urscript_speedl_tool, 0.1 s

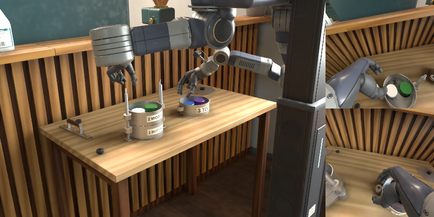R 85 460 1462, -40 88 -24, -52 0 85, 44, tips 15 17 124, 24 76 125, 6 76 125, -10 40 66, -21 39 59. L -140 344 1255, 28 89 37, 79 0 -61, 44, tips 15 -17 124, 24 -76 125, 6 -76 125, -10 -40 66, -22 -39 60. Base. Camera 579, -1 34 94, 100 2 0

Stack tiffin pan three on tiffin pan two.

speedl(in_tool([-0.232, 0.075, -0.075, 0.02, -0.04, 0.08]), a=5) # right
rq_move(138) # right
set_thumb([0.000, 0.000, 0.000]) # right
set_index([0.000, 0.000, 0.000]) # right
set_middle([0.000, 0.000, 0.000]) # right
set_ring([0.000, 0.000, 0.000]) # right
set_little([0.000, 0.000, 0.000]) # right
speedl(in_tool([0.245, 0.014, 0.122, -0.04, -0.01, 0.05]), a=5) # left
rq_move(139) # left
set_thumb([0.000, 0.000, 0.000]) # left
set_index([0.000, 0.000, 0.000]) # left
set_middle([0.000, 0.000, 0.000]) # left
set_ring([0.000, 0.000, 0.000]) # left
set_little([0.000, 0.000, 0.000]) # left
set_base([0.000, 0.000, 0.00])
